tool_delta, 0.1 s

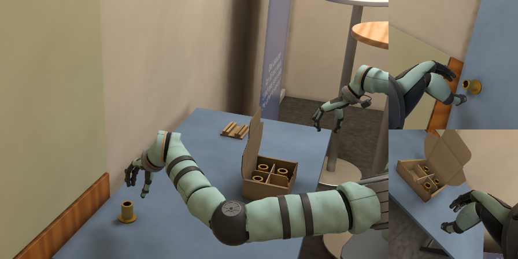R 452 659 1474, 0 100 0, -97 0 25, 39, tips 12 14 104, 18 65 105, 3 65 105. L -128 718 1173, -20 98 -4, 59 9 -80, 46, tips 13 -10 104, 18 -69 105, 3 -69 105. Base. Camera 832, 1 42 91, 100 -4 0

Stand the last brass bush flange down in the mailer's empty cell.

R500500500500500500499t500500500i500500500m500500500 L487470517503496496501t500500500i500500500m500500500
